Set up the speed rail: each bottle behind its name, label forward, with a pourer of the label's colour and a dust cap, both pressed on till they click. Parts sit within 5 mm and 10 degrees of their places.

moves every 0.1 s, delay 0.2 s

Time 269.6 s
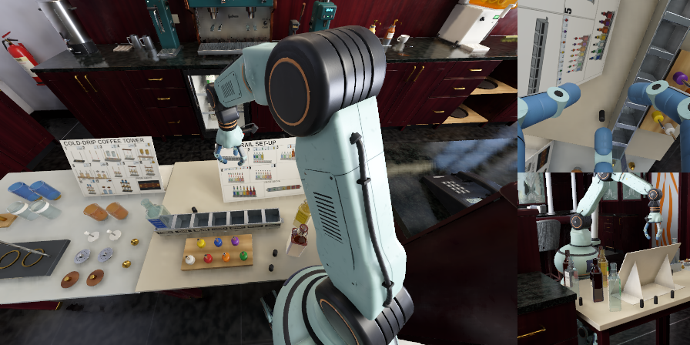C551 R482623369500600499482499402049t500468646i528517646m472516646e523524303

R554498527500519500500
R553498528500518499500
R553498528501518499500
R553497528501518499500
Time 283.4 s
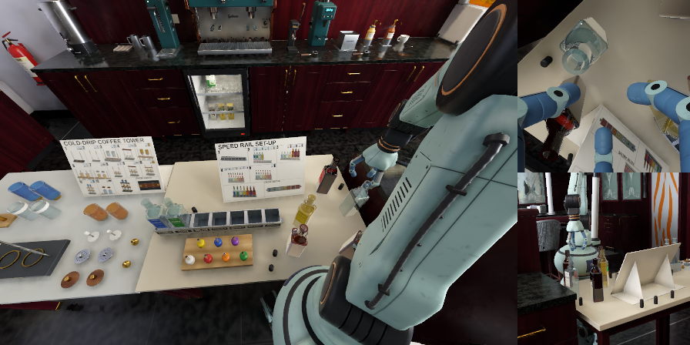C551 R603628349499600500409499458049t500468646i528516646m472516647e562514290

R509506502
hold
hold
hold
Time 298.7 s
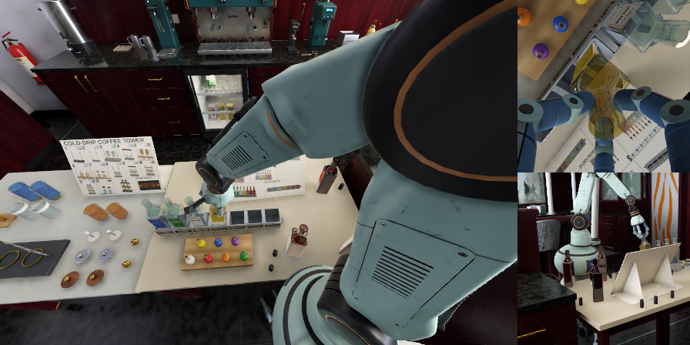C551 R469629323477595520475474593020t500482645i517510646m485509645e534509273

R485519516491500491500
R484521517490500491500
R486519515491500492500
R490514511494500494500i465480470m531485478
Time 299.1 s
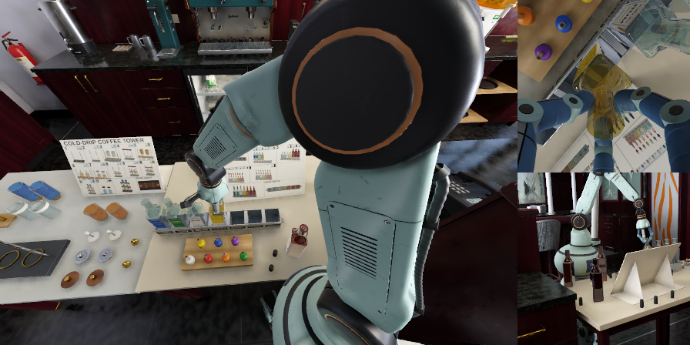C551 R465635327486598511473486595020t500482645i516510646m485508645e524514282

R494507506497500496500
R498502502
R500501500499500500500
hold
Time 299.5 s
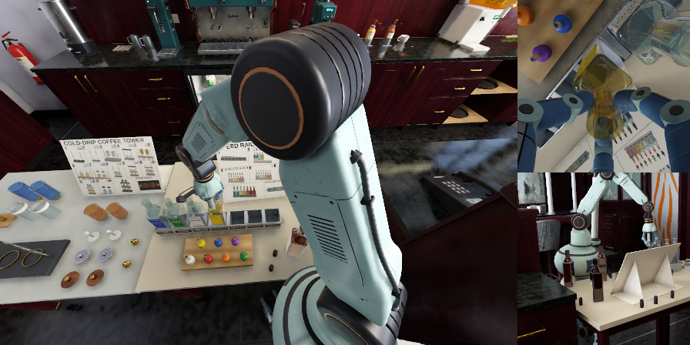C551 R460642332496600501472498596020t500482645i516510645m485508645e514522291

hold
R499502500t500518490i473483480m524489485
Rt500506497i490494495m509496496
R499500500t500499500i501500500m499500500
R500499500t500497500i502502500m498502500
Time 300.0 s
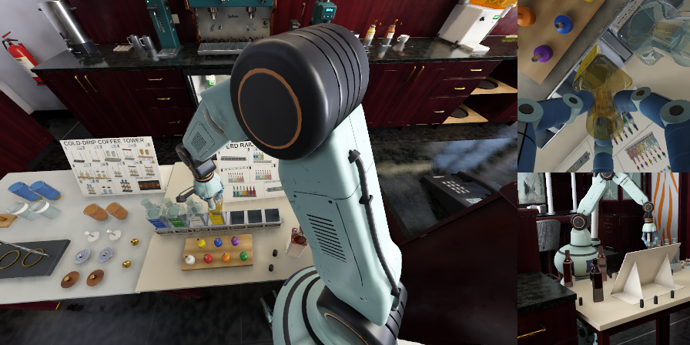C551 R460642332496600500472499596020t500481645i516510645m485508645e513522292

R500494500t500497500i503502500m497502500
R500488501t500501500i500501500m500501500
R499481500t500493500i507504500m494504500
R502478499t500489501i508505501m492505501
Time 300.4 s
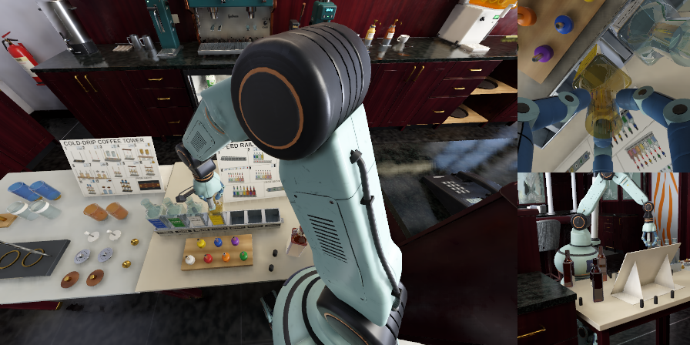C551 R461641332496600500472499596027t500478645i518511646m481510645e514521291

R513477498499501499500t500488501i508504501m492505501
R527477497498502499500t500495501
R542478494498503499500i503501500m497502501
R552480492498503499500t500502500
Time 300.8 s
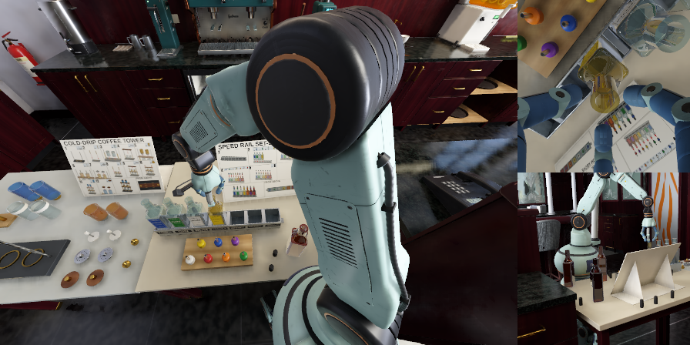C551 R463632332496600500473499596044t500468646i525515646m475514646e519518287

R558484491497504499500t500501500
R559488491497504498500
R560495490497503498500
R561500490497503498500
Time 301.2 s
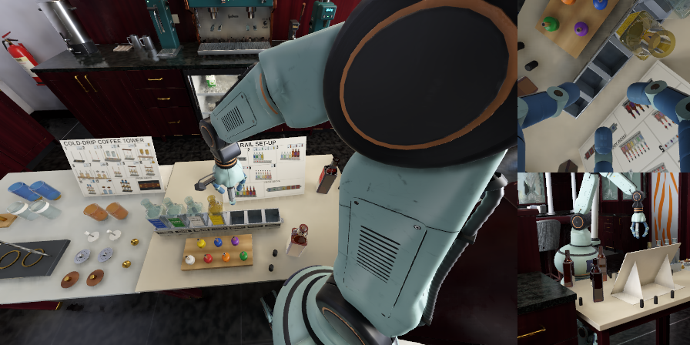C551 R484624329496600497477502597048t500467647i528516647m472516647e533511279

R562503490497503498500
R561504489498503498500
R561504489498503498500
R561503489497503498500
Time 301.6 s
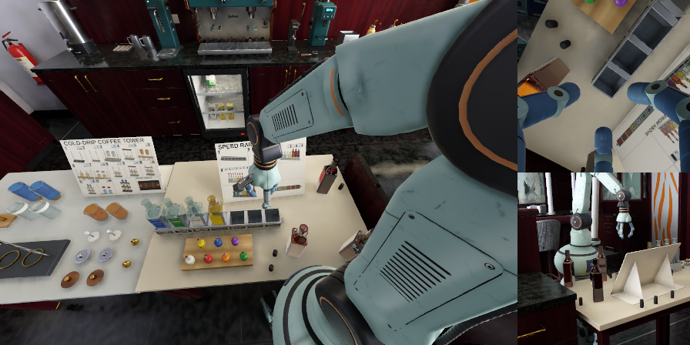C551 R507623325498600493481506598049t500467647i528516646m472516647e544507269

R561502490497503497500
R561501490498503497500
R562501489498503498500
R562503487498503498500
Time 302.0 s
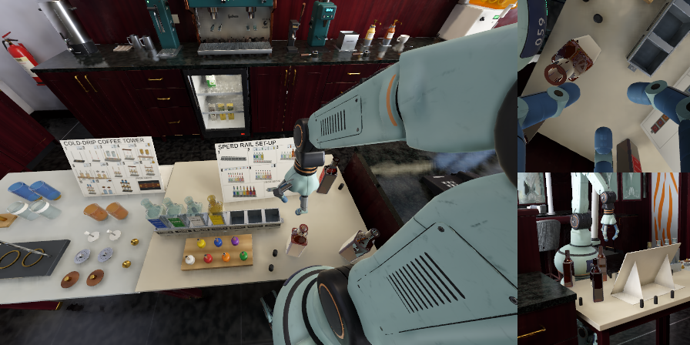C551 R536624320499599490486510599049t500467647i528516646m472516647e547506261

R561504485498502497500
R560505483
R559506481499501498500
R558508479
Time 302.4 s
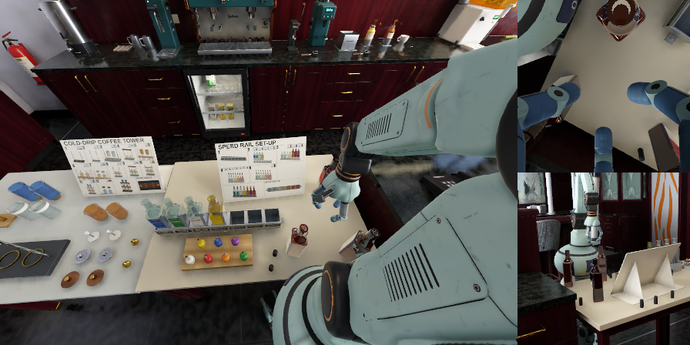C551 R563625314500599487491513599049t500467647i528516646m472516647e546506259

R554510480
R547511482
R534510487
R520509493
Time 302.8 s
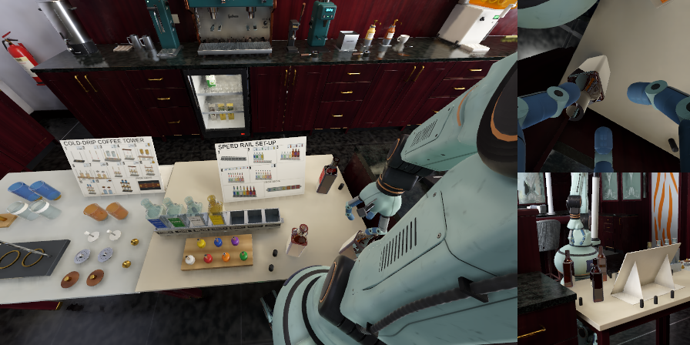C551 R587628306500599487492513599049t500467647i528516646m472516647e548507265

R509506497
hold
hold
hold
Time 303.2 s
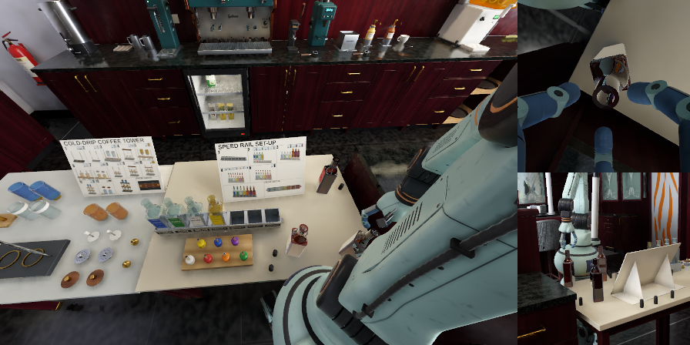C551 R597632302501599486492514599049t500467647i528516646m472516647e553507270

R500508500
R500516500t500506500i495497500m506497500
R501521500t500512500i490494500m511494500
R500524500t500512500i490494500m511494500
